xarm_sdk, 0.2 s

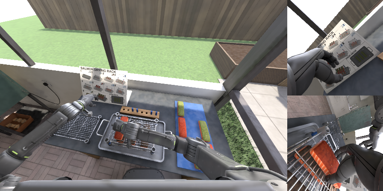R 383 145 105, 45 -3 -89, 16 99 5, 55, tips 12 5 105, 20 73 105, 5 73 105, -8 34 52, -19 33 47. L 529 331 177, 39 -1 -92, -91 14 -39, 27, tips 13 -19 105, 20 -59 105, 6 -59 105, -8 -34 56, -18 -33 50. Base. Head 0 49. Camera 131 2 702, 66 0 -75, 0 -100 0
right.set_servo_cartesian([382.7, 145.4, 105.4, 177.0, 26.6, 169.5])
right.set_gripper_position(582)
right.move_thumb(12.4, 5.4, 104.7)
right.move_index(20.4, 72.9, 105.4)
right.move_middle(5.3, 73.5, 105.4)
right.move_ring(-8.5, 33.8, 52.4)
right.move_little(-18.7, 33.3, 46.7)
left.set_servo_cartesian([529.1, 331.4, 177.4, -157.2, 2.6, -97.7])
left.set_gripper_position(281)
left.move_thumb(12.7, -19.5, 104.7)
left.move_index(20.2, -58.7, 105.2)
left.move_middle(5.5, -58.7, 105.0)
left.move_ring(-8.3, -33.5, 55.6)
left.move_little(-17.8, -32.7, 49.9)
base.move(0.0, 0.0, 0.0)
head.move(0.0, 48.7)

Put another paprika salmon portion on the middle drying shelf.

right.set_servo_cartesian([382.6, 131.5, 131.7, 177.2, 26.1, 169.6])
right.set_gripper_position(680)
right.move_thumb(12.5, 0.9, 104.7)
right.move_index(20.3, 78.2, 105.4)
right.move_middle(5.3, 78.0, 105.3)
right.move_ring(-8.5, 33.8, 54.4)
right.move_little(-17.6, 33.1, 47.7)
left.set_servo_cartesian([529.2, 331.4, 177.4, -157.2, 2.7, -97.7])
left.set_gripper_position(283)
left.move_thumb(12.9, -19.0, 104.7)
left.move_middle(5.7, -59.3, 105.1)
left.move_ring(-8.4, -33.5, 55.0)
left.move_little(-17.5, -32.6, 49.9)
base.move(0.0, -0.1, 0.0)
